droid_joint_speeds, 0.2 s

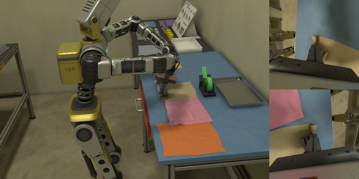R joints 85 -6 -104 63 109 -82 -24, 394 85 913, -31 0 -95, -95 0 31, 2. L joints 97 42 -120 96 107 -76 -44, 396 219 913, -31 0 -95, 95 0 -31, 2. Torso joints 463. Base. Camera 172 -1479 1713, 4 90 -44, 100 -7 -6

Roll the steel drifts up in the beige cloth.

[-0.16, -0.23, 0.11, -0.78, 0.23, -0.42, -0.50, 0.99, -0.15, -0.24, 0.09, -0.56, 0.35, -0.36, -0.35, 0.98, 0.000, 0.000, 0.000, 0.00]
